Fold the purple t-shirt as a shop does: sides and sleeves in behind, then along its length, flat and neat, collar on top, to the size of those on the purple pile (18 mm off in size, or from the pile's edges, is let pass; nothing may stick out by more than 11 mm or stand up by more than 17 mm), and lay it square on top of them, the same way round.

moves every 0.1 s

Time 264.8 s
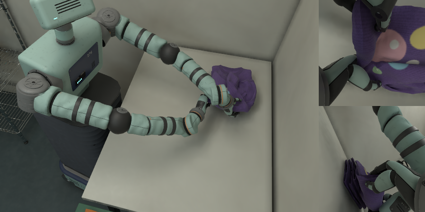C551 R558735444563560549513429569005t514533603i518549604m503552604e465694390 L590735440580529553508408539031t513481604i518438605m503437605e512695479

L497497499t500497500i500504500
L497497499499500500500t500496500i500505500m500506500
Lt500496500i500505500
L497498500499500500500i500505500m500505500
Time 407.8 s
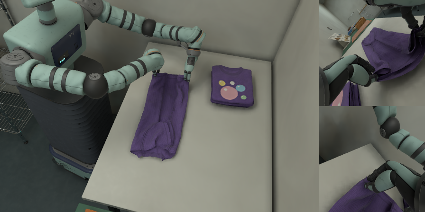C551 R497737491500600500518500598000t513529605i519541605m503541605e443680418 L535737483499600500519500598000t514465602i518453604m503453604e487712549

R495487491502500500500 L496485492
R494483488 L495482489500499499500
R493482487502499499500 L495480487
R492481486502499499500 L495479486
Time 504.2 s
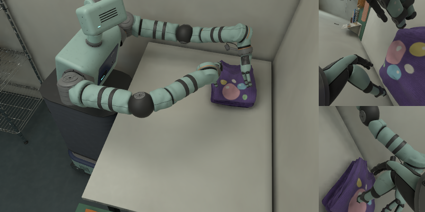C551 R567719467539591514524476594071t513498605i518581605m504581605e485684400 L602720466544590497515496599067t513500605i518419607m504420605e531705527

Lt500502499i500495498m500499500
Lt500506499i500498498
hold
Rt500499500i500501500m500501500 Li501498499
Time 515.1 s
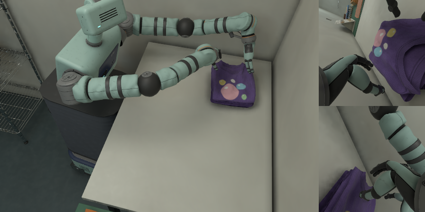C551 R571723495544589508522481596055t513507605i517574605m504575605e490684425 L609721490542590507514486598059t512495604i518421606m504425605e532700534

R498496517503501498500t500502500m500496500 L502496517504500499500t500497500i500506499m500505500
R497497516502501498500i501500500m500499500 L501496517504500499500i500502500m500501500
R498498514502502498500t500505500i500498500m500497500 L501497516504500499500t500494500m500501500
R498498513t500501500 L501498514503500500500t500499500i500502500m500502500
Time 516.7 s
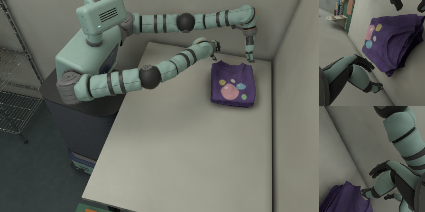C551 R571722509548587512524474594044t513511605i518567605m504568605e490685434 L613720504544588516515475596044t513489604i518432606m504432605e532695536

L496498499
hold
hold
R499500499t500502500i500498500m500499500 L496501500499499500500t500498500i500501500m500501500
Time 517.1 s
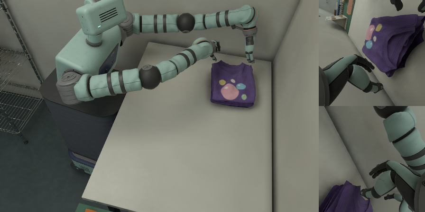C551 R571722508548587512524474594044t513511605i518567605m504568605e490685434 L613720503544588516515475596044t513489604i518432606m504432605e532695536

R499502499499501499500t500507499i500496499m500498499 L496502500498499500500t500493500i500504500m500502500
R500504499t500501500i500499500m500499500 L496503500498499501500t500499500i500501500m500501500
R500504498499500500500t500505500i500497500m500498500 L495505500498499501500t500495500i500504500m500502500
R500505498498500500500t500500501i500499500 L495506500497499501500t500501500i500501500m500502500
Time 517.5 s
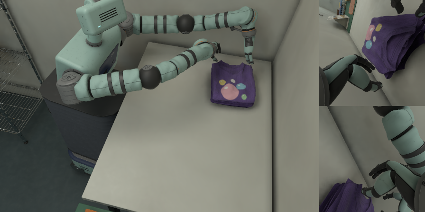C551 R572724508548587510524476594037t513516605i518564605m504566605e491686435 L612723503542590514513479597037t513484605i518436606m504434605e532698538

R500507498498501500500t500502500m500499500 L496506500497499501500t500497500i500503500m500501500
R500507498498501500500t500506499i500496500m500498500 L496507500496499501500t500493499i500506499m500503500
R499507498498501500500t500503499m500495500 L496508499496499501500t500498500i500503500m500504500
R499508498497501499500t500501500 L496509499496499502500t500497500i500503500m500502500
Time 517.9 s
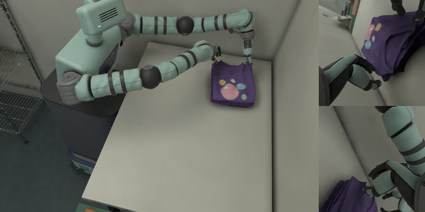C551 R574728507548587506526479594029t513520604i518561605m504562605e491688437 L612727503540591509512485598029t513481604i517440605m504438605e532702540

R499508498t500501500i501500500m499500500 L496508499496499502500t500502500i500499500m500502500
R498504498499500500500t500505500i500498500m500500499
Rt500501500i500499500m500499500e501510501
R497499499t500498500i500501500m500500501 L497499499t501500500i500501500
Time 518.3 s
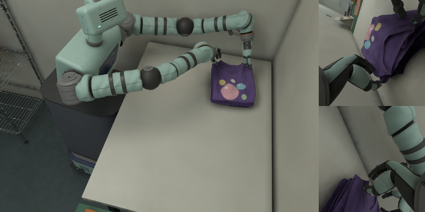C551 R574731507548587505526481595026t513521604i518559605m503561605e491690437 L612729503539592507511488599030t513482604i518439605m504439605e532704541

R497502499498501500500i500501500m500499500 L497504499498499501500t500495500i500504500m500501500
R497505499497501500500m500498500 L497507499497499501500t500501500i501500500m499500500
R497506499497501500500m500498500 L497508499496500501500t500501500i500499500m500501500
R497506498497501500500 L497507499496500501500t500501500i500499500
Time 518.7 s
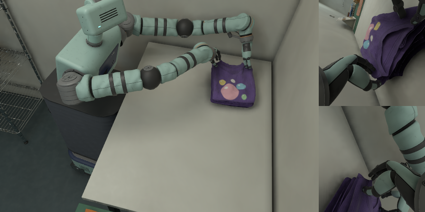C551 R574733507548588500527485595029t513519604i518560605m503560605e491691439 L612733503537593503511493599029t513482604i518440605m503440605e532707541

R497505498 L497505499497500501500
R497504498498501500500 L497505498498500501500
R497503498498501500500 L497504498498500501500
R497501499 L497502500
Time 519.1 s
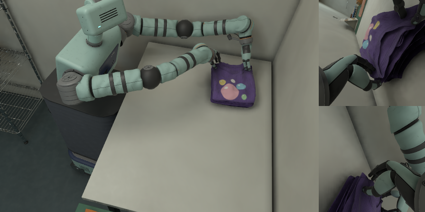C551 R574736506548588497528487595029t513519604i518560605m503560605e491691440 L611735502536593499511497599028t513481604i518440605m504440605e532708541

R497500499 L497500500
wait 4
Rt500500501
hold
hold
hold
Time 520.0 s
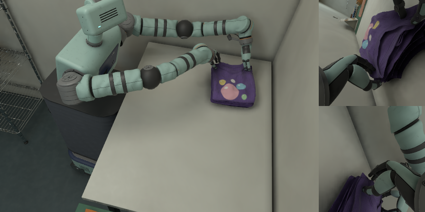C551 R574736506548588497528487595028t513519605i518560605m503560605e491691440 L611736502536593499511497599028t513481604i518440605m504440605e532709541

hold
Rt500501500i500499500m500499500 L498497500
R498498500501500499500i500498500 L498497501501500499500
R498498501502500499500t500501499 L497498501503500499500
R497498501502500499500t500501499 L497498502503500500500
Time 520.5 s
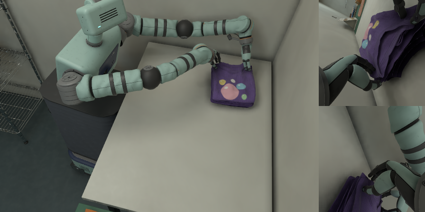C551 R574736507549587499528486595026t513520605i518559605m503559605e491692439 L612736503537593501511494599028t513481604i518440605m504440605e532708541

R497498501502500499500e500509500 L498497501503500500500t500496500i500503500m500501500
R498498501503500499500i500501500e501509501 L498498501503500499500t500499500i500501500
R498498502503500499500t500504500i500498500m500498500e500507501 L497497502503500499500t500497500i500502500
R497499502502500499500t501508498i500496499m500497499 L497498503503500500500t500501500i500501500m500501500
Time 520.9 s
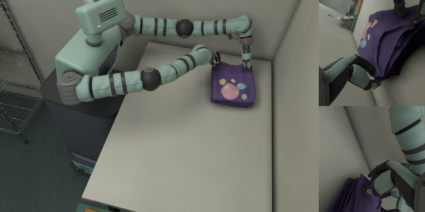C551 R574736508550587502528482594025t513521604i518559605m503558605e491693439 L612735503537593505511490599025t513479604i518442605m504441605e532707540

R497498501502500499500t501510498i500494499m500496499 L498497502503500500500i500501500
R498498501503500499500 L498497501503500499500t500501500m500499500
Rt500502500i500498500m500499500 L497498501503500499500m500501500
R497498501t499495502i500502501m500502501
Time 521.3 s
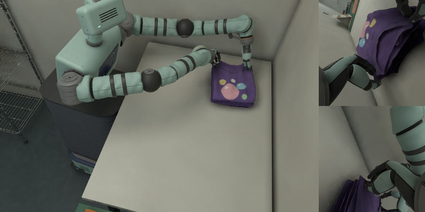C551 R574736509550586505528479594011t514530602i518553604m503555604e491694438 L612735504537592509511486598025t513480604i518443605m504441605e532705540

R497498501501500500500t499492502i500504501m500503501 L497498501501500500500
Rt499493502i500504501
Rt500495500
hold
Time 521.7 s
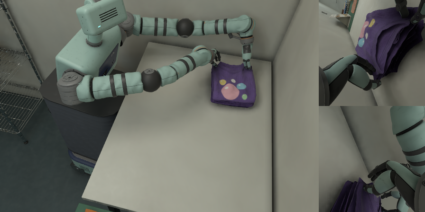C551 R574736509550586505528478594022t512522605i518557605m503557605e491695439 L613735505537592510511485598024t513480604i518443605m504443605e532705539

hold
Rt500499500
R497498498
hold
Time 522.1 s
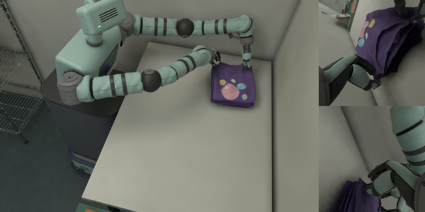C551 R574736509550586505528478594024t513521604i518557605m503558605e491694438 L613735505537592510511485598024t513480604i518443605m504443605e532705539

hold
R496498499
hold
hold
hold
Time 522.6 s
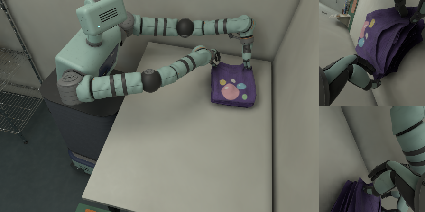C551 R574736509550586505528478594024t513521604i518557605m503558605e491694438 L613735505537592510511485598024t513480604i518443605m504443605e532705539

R498494499t500499500i500502500m500501500 L496493499t500501500i500498500m500498500
R497490499t500497500i500503500m500503500 L496488499t500503500i500496500m500497500
R497488499 L496488500i500497500
R497490499t500497500i500502500m500503500 L497491500500499500500t500503500i500497500m500497500
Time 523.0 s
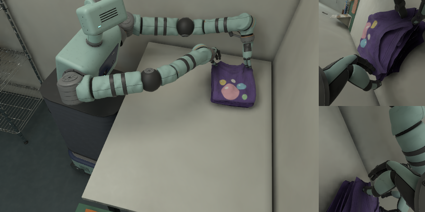C551 R574733509550586505528478594028t512519604i518560605m503560605e491693438 L612732505537592510511485598029t513482604i518440605m504440605e532703539

R497493500500501500500i500502500 L497494499499497500500
R496496499500503500500t500497500i500503500m500502500 L497496498499495500500t500502500i500497500m500497500
R495497499500505500500m500502500 L498497497498494500500t500502500i500498500
R494496498500505501500i500502500m500502500 L499497495498494501500t500503500i500498500m500498500
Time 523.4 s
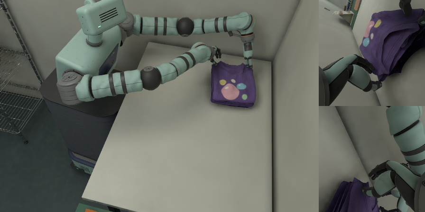C551 R574732509550586503532478592033t512516604i518563605m503562605e491690438 L613731504536593511505487599034t513484604i518437605m504437605e532704540

R493497497499505501500t500497501i500502500m500503500 L499498494498494501500i500498500m500498500
R492497497499506501500i500502500 L499498493498494500500t500503500i500498500m500498500
R491498497500506501500t500497500i500503500m500503500 L500498493498494500500i500498500m500498500
R490498497500506501500i500502500 L500497493498493501500t500502500i500498500m500498500
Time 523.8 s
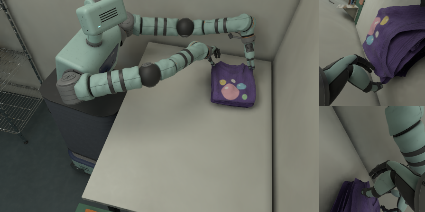C551 R571731508549587498540479589039t512513605i518565605m503565605e490684437 L614731501534593511496490599039t512487604i518435605m504435605e532704538

R490500497499505502500t501497500i500503500m500503500e501505495 L500498493497493501500t500503500i500497500m500497500
R491499498499505502500m500502500e504523491 L500498493497493501500
R492499498499506501500t500496500i500504500m500503500e505532491 L500498494497493501500t500504500i500496500m500496500
R495499496499507500500t500498500i500502500e503534494 L500498495497493501500t500502500i500498500m500498500
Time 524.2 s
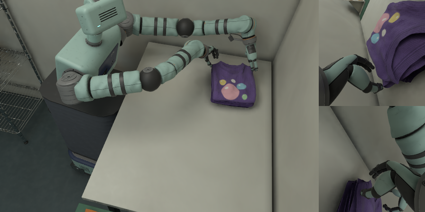C551 R568732507546588493548482586045t513510605i518568605m503568605e491690433 L615731498531595511485494599045t512490604i518432605m504432605e532703536

R496500496499507500500t500496500i500503500m500504500e502528499 L501499496496493500500t500505500i500495500m500495500
R495500497499507500500t500498500m500502500e500519502 L501498495496493500500t500502500i500498500m500498500
R494501498499506500500t500496500i500504500m500503500e500516503 L500499496496493501500t501505500i500495500m500495500
R495501497499506501500e499515505 L500499496496494501500t501502500i500498500m500498500
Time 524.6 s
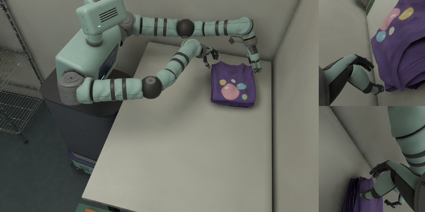C551 R567732506545589488556483581051t513508605i518571606m503571605e491699432 L617731497529595509476499597052t512493604i518428605m504428605e532703536

R496503498498506501500t500497500i500503500m500503500e498515506 L500501496497494500500t500506500i500495500m500495500
R497503499498505500500t500497500i500503500m500503500e499512507 L499501497497494500500t500502500i500498500m500498500
R497504499499504500500 L498502498497494501500t500505500i500495500m500495500
R498503499500503500500e499508505 L498501499497495501500t500504500
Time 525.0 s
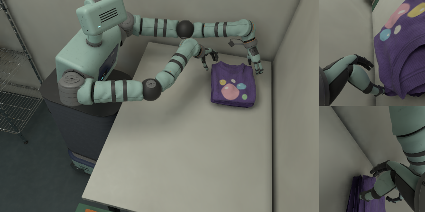C551 R566735505542589482563485577058t512504605i518575606m503575605e491703434 L618732495527596506466503594061t513497604i518423605m504423605e532706536

R498504499500502500500e498510505 L497502499498497500500
R498506499e499509504 L497505500
R498508500e499508503 L497508500
R498508500e499508503 L497508500
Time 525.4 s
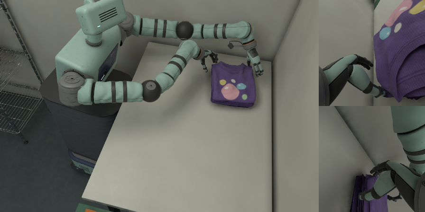C551 R566737505542589481564486575059t512503605i518576606m503575605e491707435 L618735495526596505463505593067t513501604i518421605m503421605e532708537

Re499505502 L497503500
R498499499
L497498499
hold
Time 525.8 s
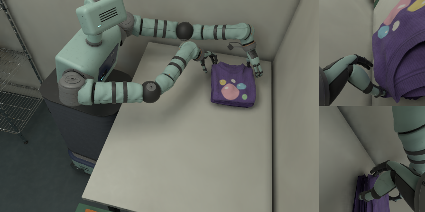C551 R566739505542589481564486575059t512503605i518576606m503575605e491708435 L618737495526596505463505593067t512501604i518421605m503421605e532708537

hold
hold
hold
R499498500
R500498500
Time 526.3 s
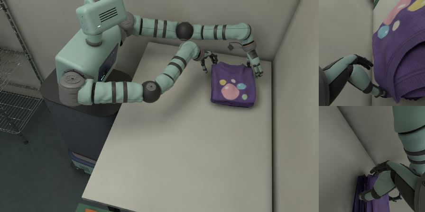C551 R566739505542589481564486575059t512503605i518576606m503575605e491708435 L618737495526596505463505593068t512501604i518421605m503421605e532708537

hold
hold
hold
R499499500499500500500t500499500m500501500 L497499501499500500500
R499500500499499500500 L497500502
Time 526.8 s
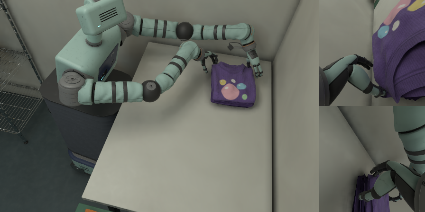C551 R567739505542589481564486576060t512503605i518576606m503575605e490708436 L618737495526596505463506593068t512501604i518421605m503421605e532708537

R499500501499499501500e500496504 L497500502499500499500
R499500500499499501500e501494503 L497500501498500499500
R498500499e500498502
R498501498e500501501 L497499500499500500500
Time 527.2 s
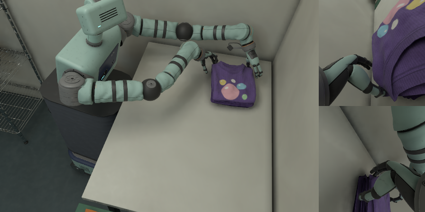C551 R567740506541589480563488577061t512503605i518576606m503576605e491706437 L618738496527596503463508593068t512501604i518421605m503421605e532710539

R498501497 L497499499499499500500
R498501497 L497499499
R498499497 L497498497
R498498496500499500500 L497498496500499499500
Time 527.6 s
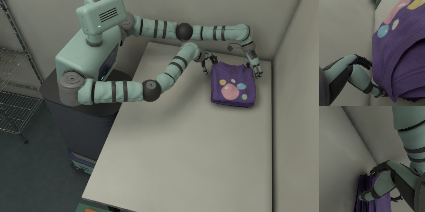C551 R567741504541589480563488577061t512503605i518576606m503576605e491706436 L618738495527596502462508592068t512501604i518421605m503421605e531711539

R498498496 L496498495
R498498496 L496498495500499500500
R498498496 L497498496
R498498495 L497497496500499500500
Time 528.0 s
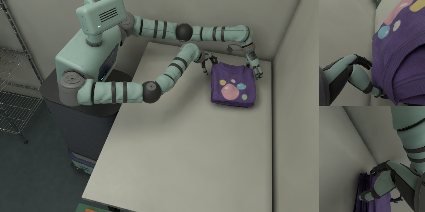C551 R566741503541589481562488577061t512503605i518576606m503576605e491707434 L618738493527596503461508592068t512501604i518421605m503421605e531711538

R498498495 L497497496
R498498495500499500500 L497497497
R498498495 L496497497
R498497496 L496497497500499500500
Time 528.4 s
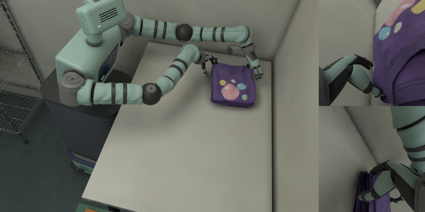C551 R566741501541589481562488578061t512503605i518576606m503576605e491707432 L617738492527596503460508591068t512501604i518421605m503421605e531711538

L497497498
hold
hold
R499497498500499500500t500499500 L496496500499501499500t500498500i500501500m500501500
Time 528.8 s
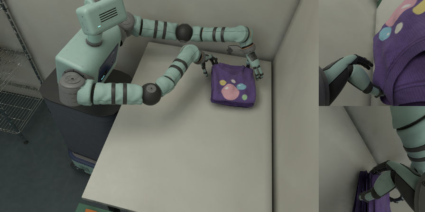C551 R566741501541589481562488578061t512502605i518576606m503576605e491707431 L617737491527596503460509591068t512501604i518421605m503421605e531711537

R499494497500498501500t500504500i500498500m500498500 L495494501499503499500t500495500i500502500m500502500
R499493498500498501500t500501500i500499500 L495494501500503499500t500497500
R499494498500498501500t500502500i500499500m500499500 L496493500500503498500t500496500i500502500e501496502
R499494498499498501500t500506500i500495500m500497500 L496494501500503498500t500492500i500505500m500504500
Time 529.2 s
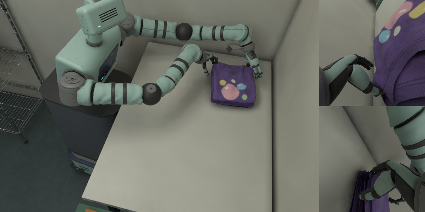C551 R567739500541590482559489580058t513504605i518575606m503575605e491706431 L617736492529596501464510593062t512498604i518423605m503422605e531711539

R499494499499498501500t500500499i500501500m501500500 L496494501500503499500t500498500i500503500
R499494499500498501500t500503500i500498500m500498500 L495495500500503499500t500496500i500502500m500502500
R499495499500497501500t500501500i500498500m500498500 L495496501500504498500t501500500i500502500m500502500
R500495499500497501500t500503500i500499500m500499500 L495496501500504498500t500497500m500501500
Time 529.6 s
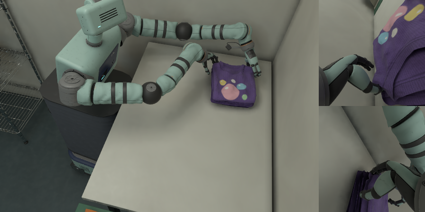C551 R567737500539590483556491582052t513508605i518572606m503573605e491704431 L616734492531595499470511595054t513493604i518427605m504426605e531712541

R500496499500497501500t500508500i500496500m500497500 L495496501500505499500t500493500i500505500m500503500
R500496499500496501500t500503500i500496500m500495500 L495497502500506499500t500498500m500504500
R501495500499496501500t500503500i500497500m500498500 L494497502500506499500t500497500m500502500
R501496500499496501500m500498500 L494497502500506499500t500499500m500502500
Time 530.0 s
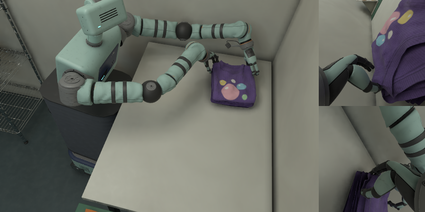C551 R568736500539591484552492585044t513512605i518568606m503569606e491703432 L614734493532595497477511597047t513489604i518431605m504429605e531712542

R500496500500495501500t500504500i500495500m500495500 L495497502500506499500t500496500i500505500m500505500
R500497500500495502500 L495498502500506499500
R501497500500496502500t500504500i500495500m500494500 L495498502500506499500t500496500i500505500m500505500
R500497501500497501500t500501500i500498500m500499500 L496498503501506499500t500497500i500504500m500505500
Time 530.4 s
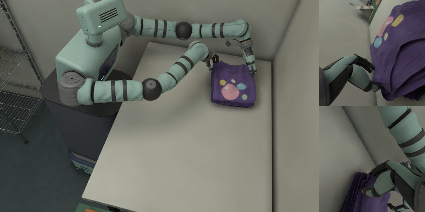C551 R569735501537592487546494589035t513516605i518563606m504564606e491703434 L613734494534594494488511599037t513485604i518436605m504435605e531712543

R500497501500497501500t500505499i500496499m500498499 L496498502501506499500t500499500i500502500m500501500
R500498500500497501500t501511498i500492499m500496499 L496497502500504499500t500493499i500505499m500502499
R500498501500498500500t501514497i499491498m500495499 L496497502500503500500t501487498i500509498m500504499
R499497501499498500500i499492498m500495499 L496498502501503500500t501487497i500509498m500505499
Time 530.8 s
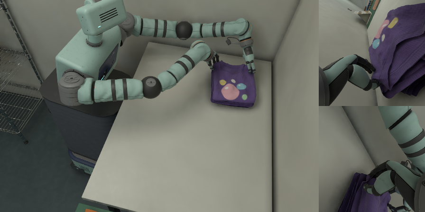C551 R570735501537592488542495590018t514527603i517555604m504560605e491702436 L613733495534594492494511599023t513476603i518443604m504438604e531711542

R499498501t500508498i500494499m500495499 L496498501501504499500t501490498i500507499m500505500
R499498501500498500500 L496498502501504499500t500493499i500505500m500504500
R499498500t500504500i500496500m500496500 L496498502500503500500i500504500m500504500
R499498500500499501500t500503500e499495507 L497498502500503500500t500496499i500504499m500504499
